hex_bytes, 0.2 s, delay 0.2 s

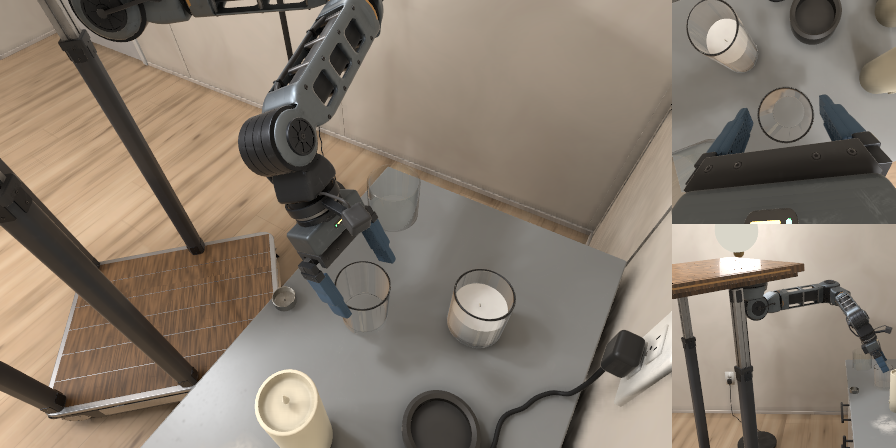R -10 492 306, 38 88 -29, -62 1 -78, 94. Camera 597, -7 77 64, 100 9 0

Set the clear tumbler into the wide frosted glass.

800800800800800800000
